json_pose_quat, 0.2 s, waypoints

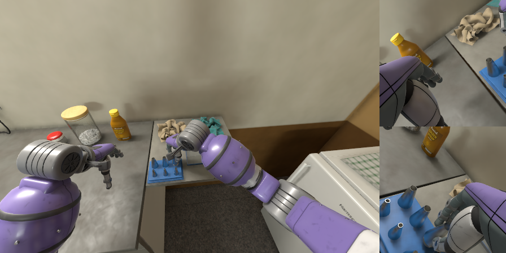R 468 15 964, 0 0 -100, 87 49 0, 15, tips 15 31 124, 24 62 126, 6 61 125, -10 42 58. L 401 220 1015, 0 -1 -100, -100 0 0, 96, tips 15 12 123, 21 -106 124, 4 -106 125, -13 -107 122. Base. Head -6 40. Camera 105 -8 1431, 76 -8 -64, -10 -100 0
{"right": {"position": [0.468, 0.015, 0.964], "rotation": [0.001, -0.504, -0.864, 0.000], "gripper": 0.015, "thumb": [0.015, 0.031, 0.124], "index": [0.024, 0.062, 0.126], "middle": [0.006, 0.061, 0.125], "ring": [-0.010, 0.042, 0.058]}, "left": {"position": [0.401, 0.220, 1.015], "rotation": [0.001, 0.706, -0.708, 0.004], "gripper": 0.096, "thumb": [0.015, 0.012, 0.123], "index": [0.021, -0.106, 0.124], "middle": [0.004, -0.106, 0.125], "ring": [-0.013, -0.107, 0.122]}, "base": [0.000, 0.000, 0.000], "head": [-0.100, 0.701]}

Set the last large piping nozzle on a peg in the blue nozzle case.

{"right": {"position": [0.469, 0.015, 0.957], "rotation": [0.001, -0.504, -0.864, -0.001], "gripper": 0.000, "thumb": [0.016, 0.038, 0.123], "index": [0.023, 0.059, 0.125], "middle": [0.006, 0.058, 0.124], "ring": [-0.010, 0.042, 0.057]}, "head": [-0.102, 0.703]}
